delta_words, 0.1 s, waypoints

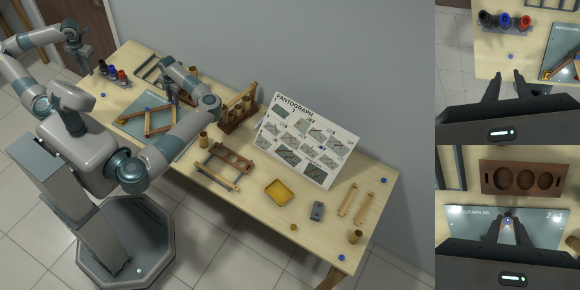R -228 1471 1252, 0 100 0, 77 0 -64, 34. L -651 1331 1330, 0 100 0, 94 0 -34, 36. Base. Camera 1534, 0 83 55, 100 0 0

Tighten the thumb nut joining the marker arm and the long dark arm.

R right 0 ccw 39 close 1 L right 0 tipaway 0 B501501500
